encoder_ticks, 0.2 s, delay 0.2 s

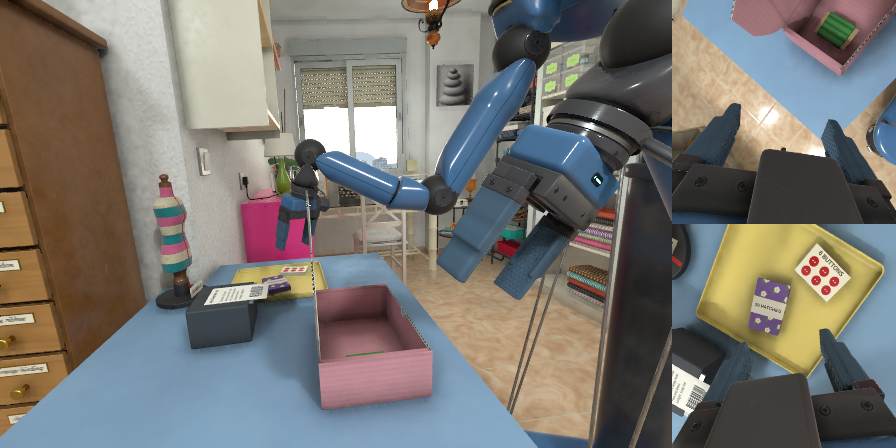R joints 14 25 92 -7 -102 41, 601 -379 126, 22 -18 -96, -84 -54 -9, 78. L joints 1 6 134 13 -110 -70, 498 174 215, 49 -21 -85, -86 -28 -43, 94. Torso joints 677. Base. Camera 702 398 325, -26 -94 -20, -96 28 -6
2213,2332,3095,1967,893,2515,78,2060,2120,3570,2200,798,1257,94,677,0,0,2048

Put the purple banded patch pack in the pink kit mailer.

2181,2487,2760,1886,960,2822,78,2059,2119,3572,2200,798,1257,94,677,0,0,2048
